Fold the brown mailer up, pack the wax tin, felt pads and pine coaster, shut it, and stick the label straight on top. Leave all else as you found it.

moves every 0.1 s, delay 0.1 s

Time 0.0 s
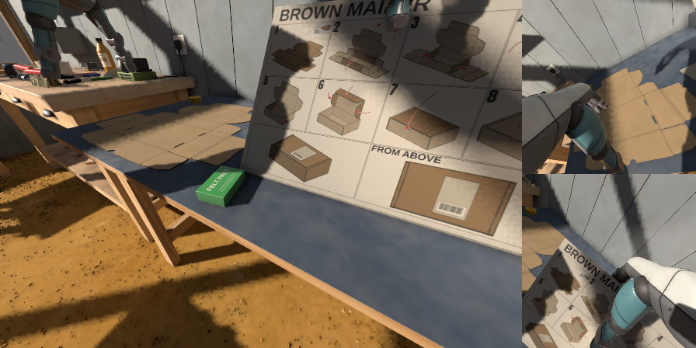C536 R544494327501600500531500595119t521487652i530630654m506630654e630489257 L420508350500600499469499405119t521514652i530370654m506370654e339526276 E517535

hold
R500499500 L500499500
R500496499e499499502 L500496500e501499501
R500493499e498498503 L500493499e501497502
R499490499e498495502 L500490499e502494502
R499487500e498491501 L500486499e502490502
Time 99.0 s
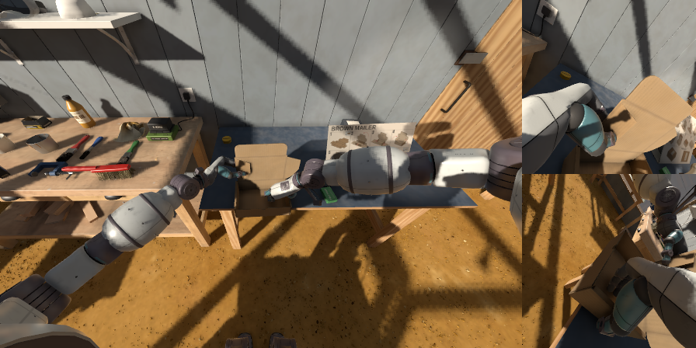C549 R525674363508593535401510495059t521517653i528597654m506596655e635564305 L482646380592537511512500401002t521460652i526438653m507438653e369625255 E500549

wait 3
Lt501483495i502512494m501507496
Lt500496499i501503499m500502499
Lt500501500i500499500m500499500
hold
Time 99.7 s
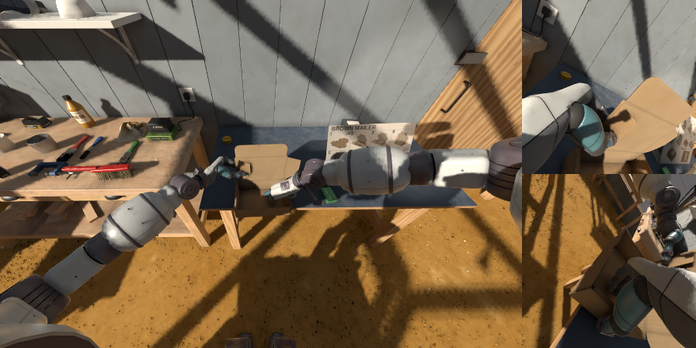C549 R525674363508593535401510495059t521517653i528597654m506596655e636564305 L482646380592537511512500401003t521461652i528439653m506438654e369625256 E500549

Lt500501500i499499500m500499500
Lm500499500
Lt500503500i499497500m500496500
Lt500506500i500485501m500489500
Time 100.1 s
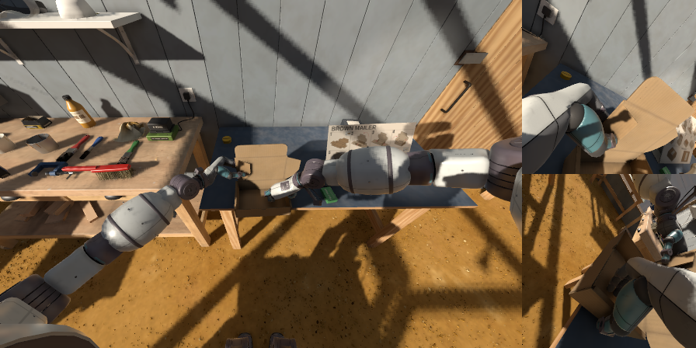C549 R525674363508593535401510495059t521517653i528597654m506596655e636564305 L482646380592537511512500401007t521464652i526437653m506436654e369625255 E500549

Lt500510500i500478501m501485499
Lt500511501i503481501m500485500
Lt501509500i503491500m500489500
Lt501506500i503499500m500494501
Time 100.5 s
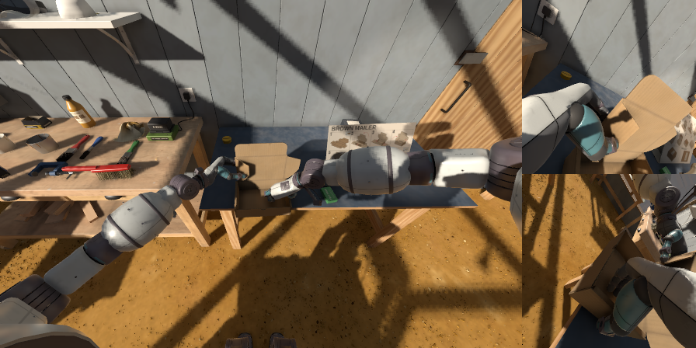C549 R525674363508593535401510495059t521517653i528597654m506596655e636564305 L482646380592537511512500401034t521474653i527418654m506422654e369625255 E500549

Lt501502500
hold
Lt501498500
Lt501496500
L497502502t501495500
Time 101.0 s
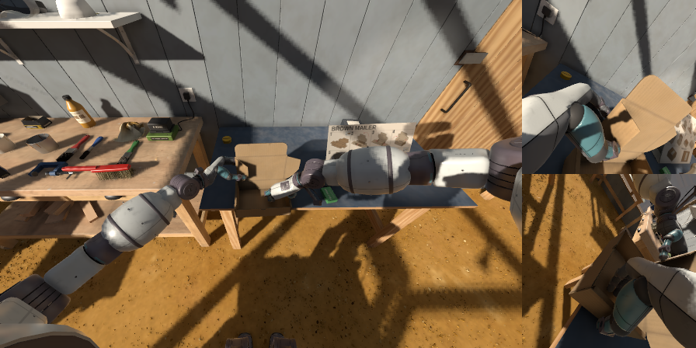C549 R525674363508593535401510495059t521517653i528597654m506596655e636564305 L482646380592537511512500401043t521480653i530416654m506416654e369625255 E500549

L485502501t501495501
L473501500t501495501
L467501500
L465500499t500497500e471465498
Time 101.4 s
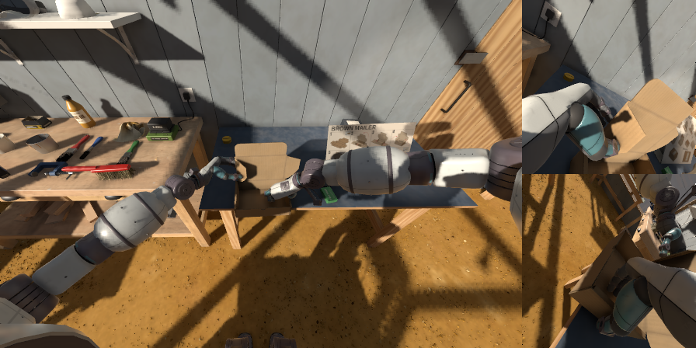C549 R525674363508593535401510495059t521517653i528597654m506596655e635564305 L476646380592538511512500401038t522475654i530417654m506416654e363620255 E500549

L463499496e473467494
L463497493500501501500t499504499i500496500m500496500
L469498488500505504500t499508499i500492500m500492500
L478496485501509509500t499509500i500491500m500491500
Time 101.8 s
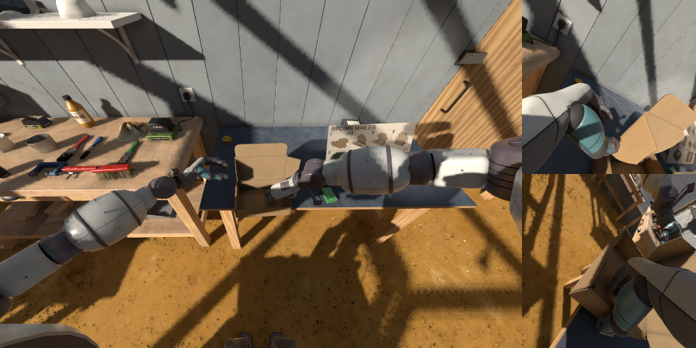C549 R525674363508593535401510495059t521517653i528597654m506596655e635564305 L460645378592538511512500401037t522473654i530416654m506416655e353607251 E500549

L491496480502515515500t500505500
L503497476503520519500t500501500
L510499473503522522500t500499500
L512499472504523524500t500498500
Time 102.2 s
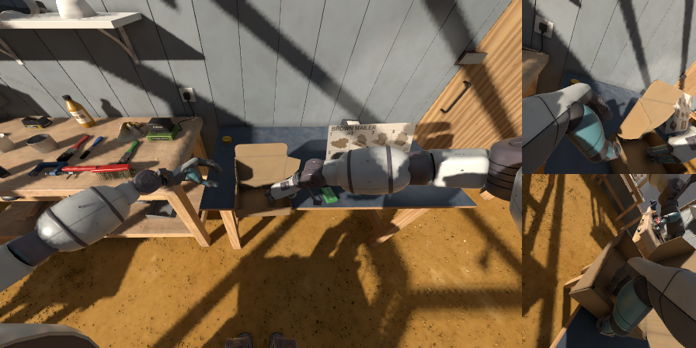C549 R525674363508593535401510495059t521517653i528597654m506596655e636564305 L455644368583555495491504400053t521481653i530407654m506407655e348600249 E500549

L513499472504524524500t500497500
L514500473504524524500
L514501477506524523500
L516502482508524521500
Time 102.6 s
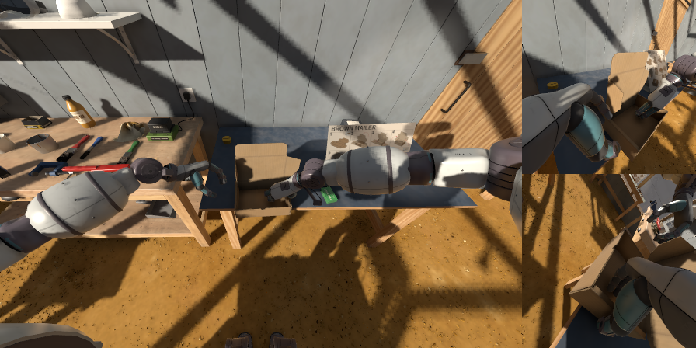C549 R525674363508593535401510495059t521517653i528597654m506596655e636564305 L459644354554581476457502410051t521478653i530407654m506407655e346593256 E500549

L518503487511524519500
L519504492513524518500e512502526
L520506498516524516500
L521507502517525514500
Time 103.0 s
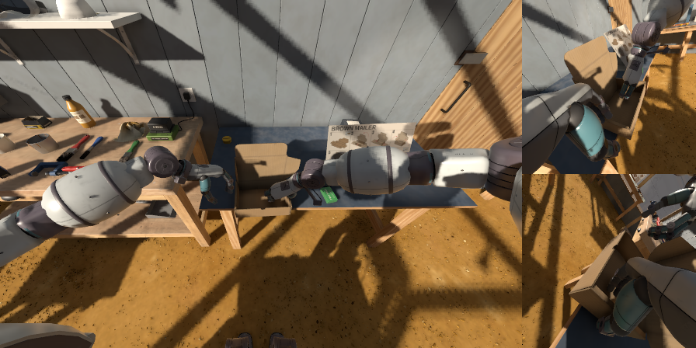C549 R525674363508593535401510495059t521517653i528597654m506596655e636564305 L464646347519596478428499431050t521478653i530407654m506407655e350594265 E500549

L520508503517525513500
L520507504518525512500
L520508503518525512500
L519510504517523512500
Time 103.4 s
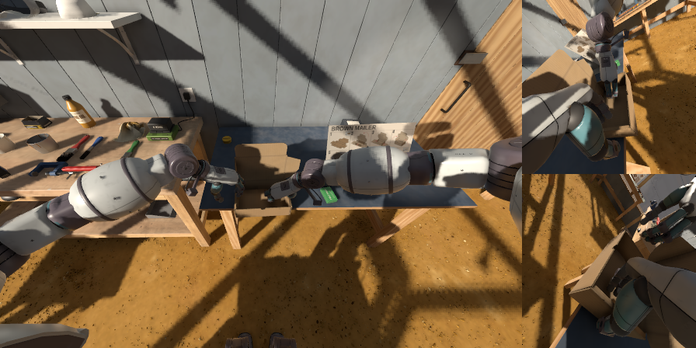C549 R525674363508593535401510495059t521517653i528597654m506596655e635564305 L472649348496600503408497462050t521478653i530407654m506407655e357597275 E500549

L515514506515520510500
L512519508512516508500
L508525512508511505500
L506530515505507503500
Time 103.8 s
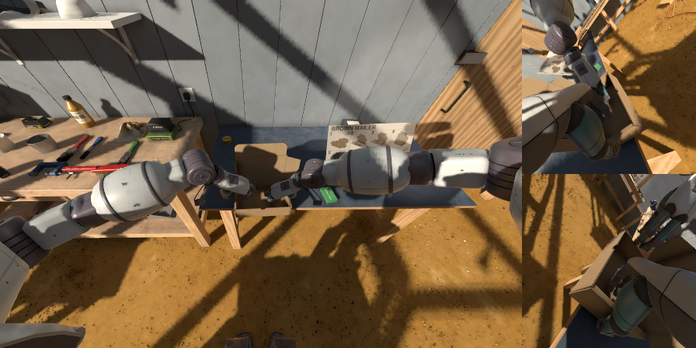C549 R525674363508593535401510495059t521517653i528597654m506596655e635564305 L478654351486595528401488490050t521478653i530407654m506407655e362600280 E500549

L503532517
L502532515
L500528513
L500524510
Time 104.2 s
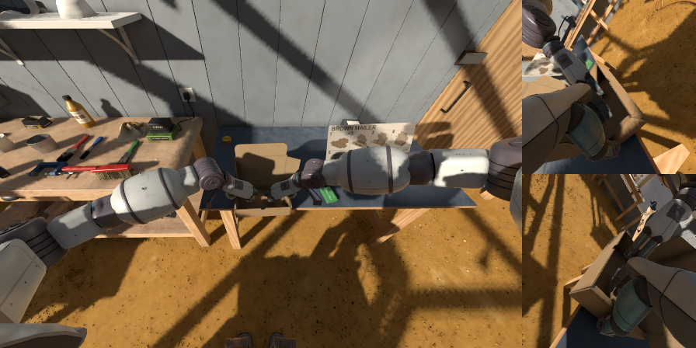C549 R525674363508593535401510495059t521517653i528597654m506596655e635564305 L480667357485593533401486495050t521478653i530407654m506407655e367605282 E500549

L500520508e504504502
L500517506
L499511504
L497510503
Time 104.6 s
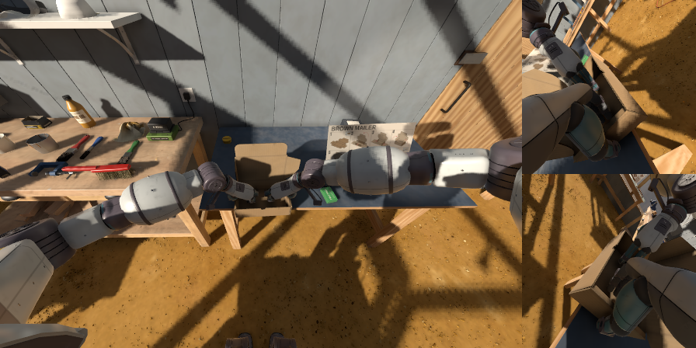C549 R525674363508593535401510495059t521517653i528597654m506596655e635564306 L480674360486593534401487495049t521478653i530410653m506407655e369607283 E500549

R504515502 Li501496502
Lt500498500i501495502
L497510503
L497512503i501494502
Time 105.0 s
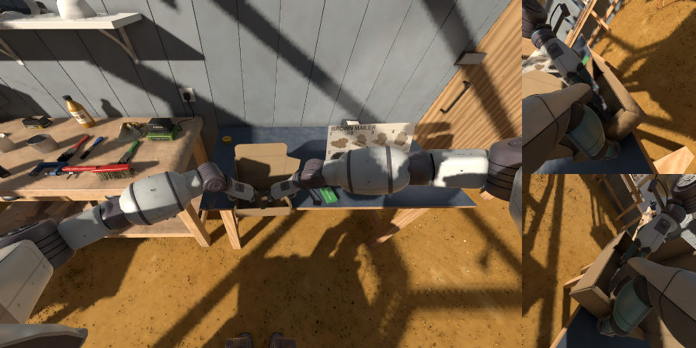C549 R525674363508593535401510495059t521517653i528597654m506596655e635564306 L480674361487593534401488496050t521478653i529410654m506407655e369607283 E500549

Li501493502
L497513503i501492502
R504515502 Lt500497500i501491502
hold
Lt501497500i502490502
Li502489502
Lt501497500
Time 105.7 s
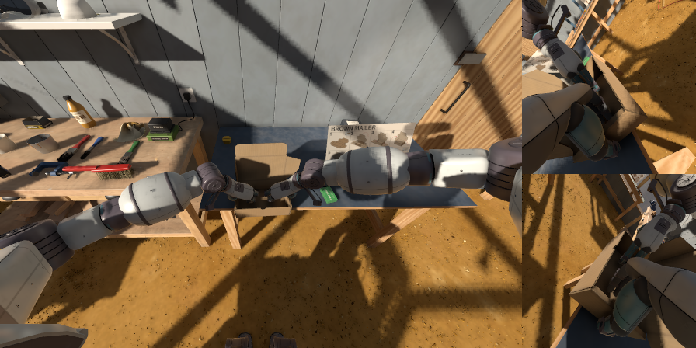C549 R525674363508593535401510495059t521517653i528596654m506596655e635564306 L480674361488593534401489495049t521478653i529410654m506407655e369607283 E500549

R505511501 Li502488502
R505499499499500493500 Li502487502
R504484495499500492500t501506500i502501501m500499500
R501468492499500494500t501515498i501492499m500495499e505479499 Li502486502
R501458490498501497500t501521497i500487499m500493499e509474496 Li502485501
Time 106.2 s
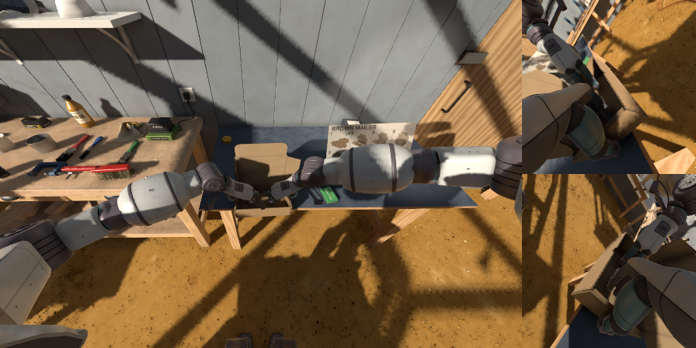C549 R527669360513593535401516495056t522521653i530599655m506596655e636562305 L480674360489594533401489496049t522477654i530410655m506407655e368607281 E500549

R505461491495505501500t502529493i500481497m500490497e512477491 L498513502
R510470494491510504500t502528493i500485498m500491498 Li501485501
R519480502486516507500t502521494i500485497m500489498 Lt499498499i501485501
R526490506482521510500t498480505i500507502m499503502 L499514502
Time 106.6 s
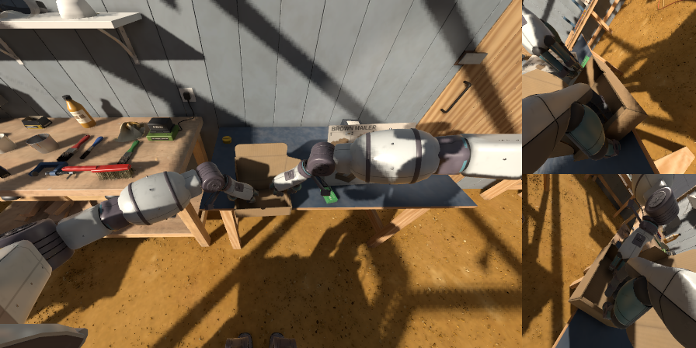C549 R530653357513596525401513504012t524550647i529580652m506585652e642553301 L480674361488593534401489496048t522476654i531408654m506407655e369607282 E500549

R530493509480524511500 Li500485501
R531494509479524512500 L499514502
R530496509480524512500m500502501e516503478 Lt499499500i500484502
R530497509481524512500e515503479
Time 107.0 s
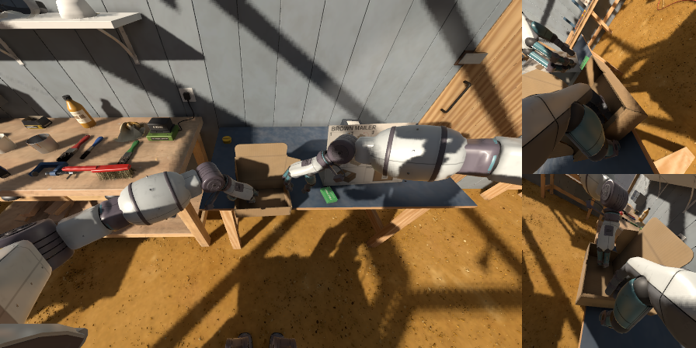C549 R542649358500600494407502536039t521529653i530588654m505588654e650553292 L480674361488593534401489496048t522476653i530409654m506407655e368607282 E500549

R528497511483524513500 Lt499499500
R526499511485524514500 Li501484501
R523500512488525515500 Lt500501500
R519501513491525516500
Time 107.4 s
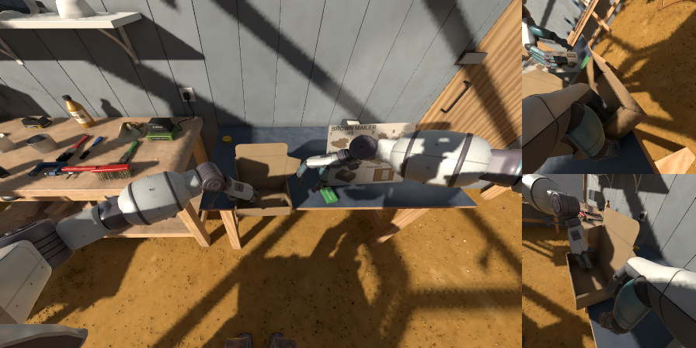C549 R552646361474593475426497567041t521527653i530588654m506588654e656555282 L480674361488593534401489496049t521476653i529407654m506407655e368607282 E500549

R515503514494526516500
R512504515496527517500e511509476 Li502484501
R509505516498528518500
R508506516500527517500
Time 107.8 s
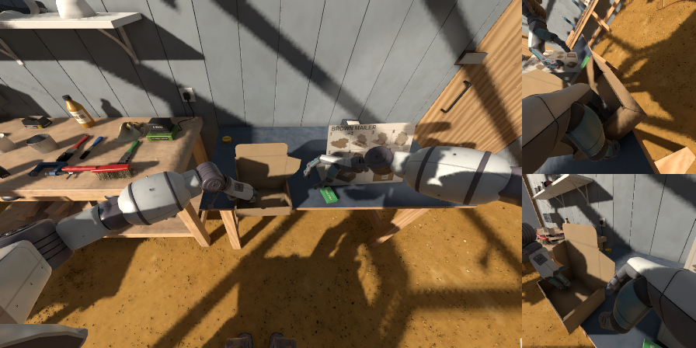C549 R557646367443581484459490591041t521527653i530588654m506588654e661560271 L480674361488593534401489496049t521477653i529407654m506407655e368607282 E500549

R507506514500524515500 Li503484501
R505505512500522513500
R504505511500521512500
R503505511500520512500
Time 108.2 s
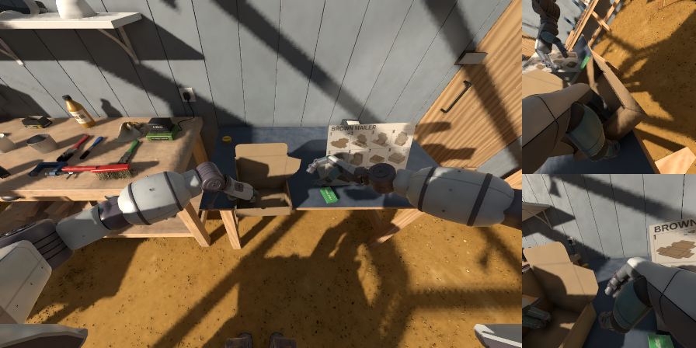C549 R560646373426566506496486599041t521527653i530588654m506588654e664567263 L480674361488593534401489496049t521477653i530407654m506407655e368607282 E500549

R503505511500520512500
R502505512500522514500e496524491
R502505515500524515500e494524496
R497505519501522513500
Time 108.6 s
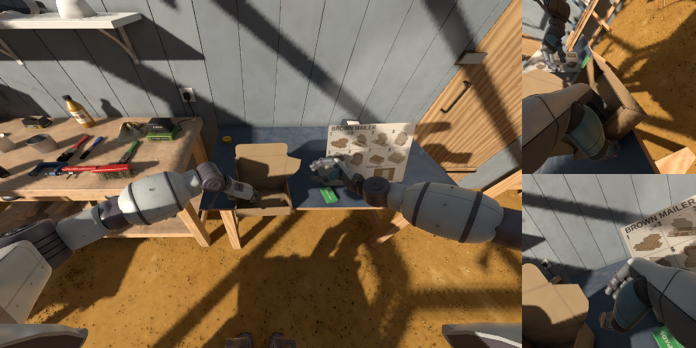C549 R562647379420551531529489595041t521527653i530588654m506588654e663576258 L480674361488593534401489495050t521477653i530407654m506407655e368607282 E500549

R491505524501517510500
R485503530501511506500
R480504533501506501500
R477504528501502500500
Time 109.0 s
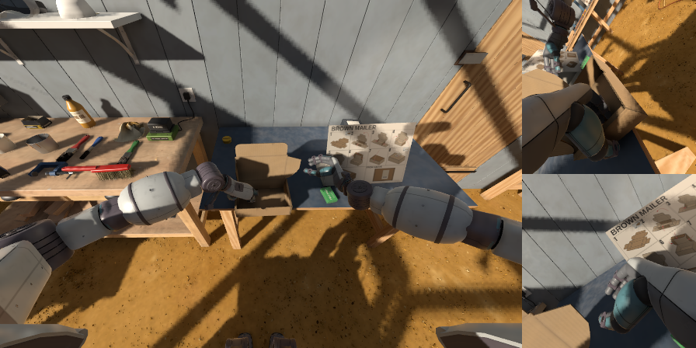C549 R558647390423541548550493586041t521527653i530588654m506588654e658585262 L480674361488593534401489495050t521477653i530407654m506407655e368607282 E500549

R475504518499499501500 Li502484502
R478504504497497502500
R483502492496495502500
R488503482496496501500
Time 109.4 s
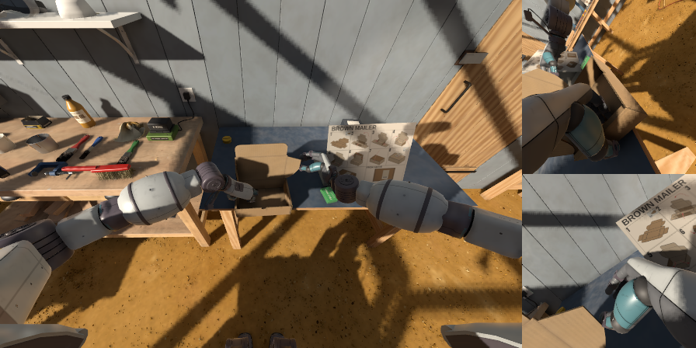C549 R549648395421540546548496587038t520530653i530588654m506588654e652589271 L480674361488593534401489495049t521477653i530408655m506407655e368606282 E500549

R488502478 L499514500
R486501478499500500500t502496501
R484501479t502495501 Li503482501
R483502482500498500500t503496501
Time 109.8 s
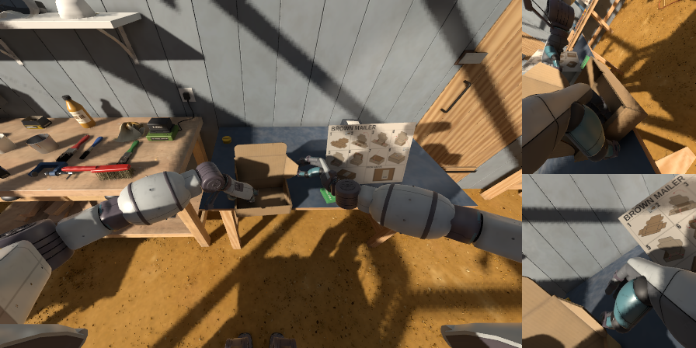C549 R545648386419541542546499589039t520529653i530588654m506588654e654587268 L480674361488593534401489495050t521477653i529408655m506407655e368607282 E500549

R482502485499494500500 Li503483500
R480501491499490500500t503496501
R478501498499486501500
R477502503499483501500 L499513499
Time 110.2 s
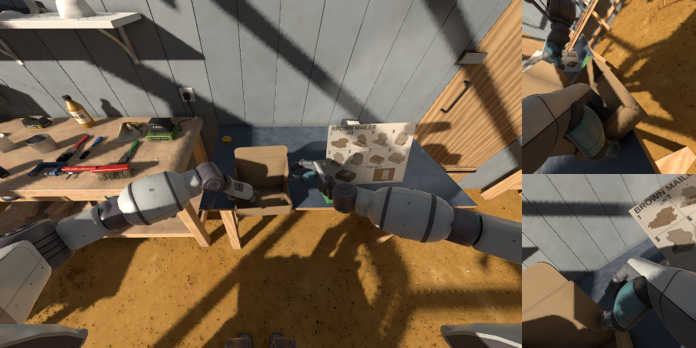C549 R537648380415541534536499593039t521529653i530588654m506588654e654588268 L480674361488593534401489495050t521477653i530407654m506407655e368607282 E500549

R477501506499481500500t502496500
R478499509499482500500t501497500
R478498510499483500500t501499500
R484498508499488500500
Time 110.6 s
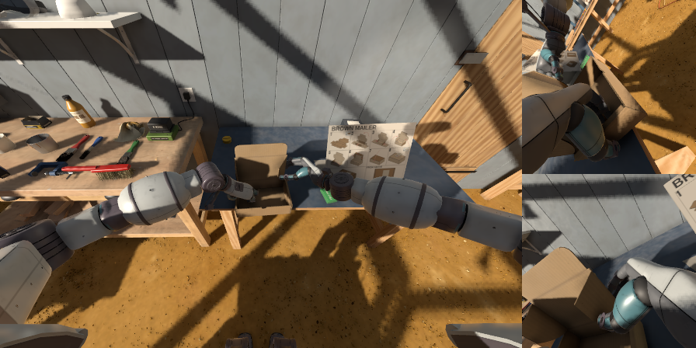C549 R527648381409541509510500599044t522524654i530588654m506588654e651588274 L480674361488593534401489495050t521477653i530406654m506407655e368607282 E500549

R493500505t500501500
Rt500502500
R500501501500500500500t500503500
Rt500503500
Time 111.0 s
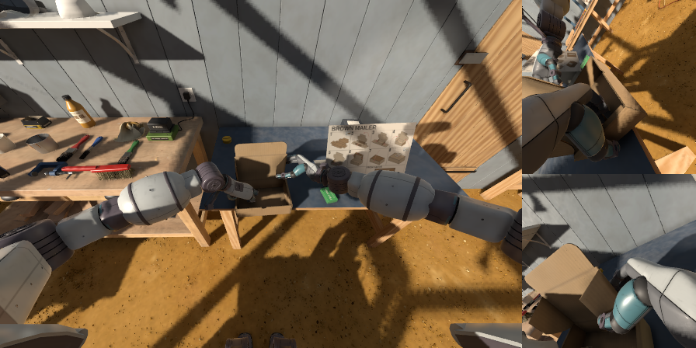C549 R523647382409541502502501600044t522524654i530588654m506588654e648589279 L480674361488593534401489495050t521477653i530406654m506407655e368607282 E500549

R500502502t500503499
Ri500499500m500498500
Rt499501499i500496500m500495500 Li503485502
Rt499500500
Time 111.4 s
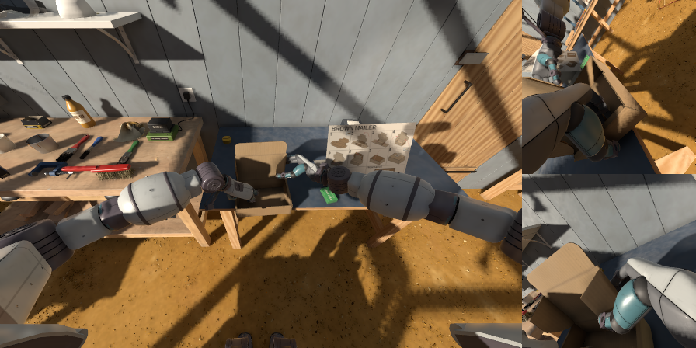C549 R523647382409541502502500600041t522526653i530588654m506587654e648589279 L480674361488593534401489495050t521477653i530406654m506407655e368607282 E500549

Ri500496500m500495500
Ri500496500m500495500
Ri500496500m500495500
Ri500496500m500495500
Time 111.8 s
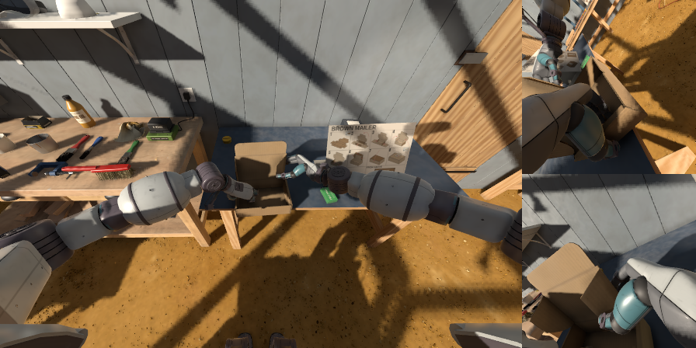C549 R523647382409541502502500600036t521525653i529582654m506581654e648589279 L480674361488593534401489495050t521477653i530407655m506407655e368607282 E500549

Ri500496500m500495500
Ri500496500m500499500 Li504485501
Ri500496500
Rt500501500i500496500 Li504485500
